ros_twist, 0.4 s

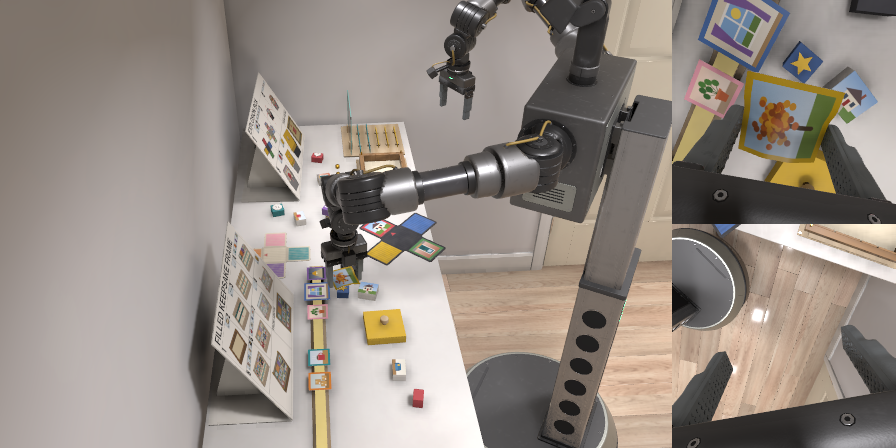R 440 -260 312, 0 0 -100, 88 -48 0, 95. L 485 363 97, 0 0 -100, -66 -75 0, 68. Base. Camera -188 1570 1321, 40 -69 -60, -87 -48 -2

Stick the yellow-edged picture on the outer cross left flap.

right_twist: {linear: {x: 0.000, y: 0.000, z: 0.000}, angular: {x: 0.00, y: 0.00, z: 0.00}}
right_gripper: {position: 0.095}
left_twist: {linear: {x: 0.000, y: -0.273, z: 0.000}, angular: {x: -0.01, y: 0.02, z: 0.58}}
left_gripper: {position: 0.068}
cmd_vel: {linear: {x: 0.000, y: 0.000}, angular: {z: 0.000}}
